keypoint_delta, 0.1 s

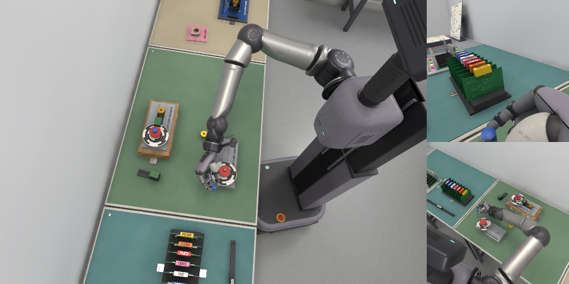R 85 958 287, 43 57 -70, -85 0 -52, 5, tips 13 27 104, 13 51 106, 6 37 56, -8 35 50. Base. Camera 1894, 8 90 42, 100 -9 0

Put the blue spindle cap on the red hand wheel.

R531487535469499479475499490t501505499i501495499m500500500r500500500
